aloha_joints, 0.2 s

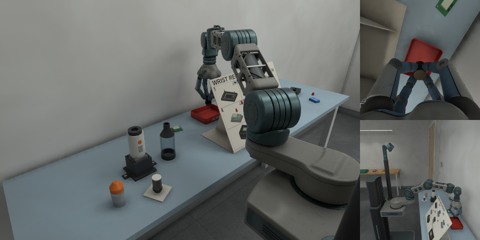R joints -10 34 53 50 0 77 -3, 697 -186 881, 0 0 -100, 93 -36 0, 22, tips 0 -20 156, 21 0 157, 0 21 157, -21 0 157. Torso joints 529. Camera -111 568 1322, 72 -52 -46, -59 -80 -3
[-0.172, 0.595, 0.925, 0.865, 0.008, 1.347, -0.058, 0.14, 0.000, -0.020, 0.156, 0.021, 0.000, 0.157, 0.000, 0.021, 0.157, -0.021, 0.000, 0.157, 0.529]

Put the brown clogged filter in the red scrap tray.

[-0.170, 0.590, 0.935, 0.861, 0.009, 1.341, -0.058, 0.05, 0.000, -0.004, 0.148, -0.008, 0.002, 0.139, 0.000, -0.009, 0.139, 0.008, 0.002, 0.139, 0.529]
